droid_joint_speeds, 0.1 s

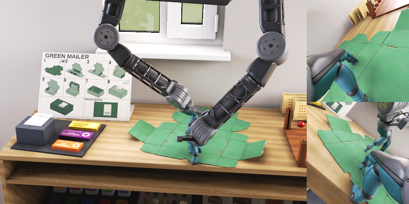R joints -31 17 -83 55 -95 -61 128, -131 -60 0, 10 4 -99, 92 38 11, 31, tips 17 15 107, 16 78 108, 6 44 74, -10 40 66. L joints -21 15 -69 77 -66 -40 85, 70 -32 15, 3 -2 -100, -88 48 -4, 96, tips 15 14 121, 24 -106 124, 6 -106 125, -10 -40 66. Torso joints 695. Base. Camera -1631 -410 867, 88 30 -38, 32 -95 1

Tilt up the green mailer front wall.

[0.00, 0.00, 0.00, 0.00, 0.00, 0.00, 0.00, 0.72, -0.007, 0.014, -0.009, 0.000, 0.000, 0.000, 0.000, 0.000, 0.000, 0.000, 0.000, 0.000, 0.00, 0.00, 0.00, 0.00, 0.00, 0.00, 0.00, 0.07, 0.000, 0.000, 0.000, 0.000, 0.000, 0.000, 0.000, 0.000, 0.000, 0.000, 0.000, 0.000, 0.000, 0.000, 0.000, 0.00]
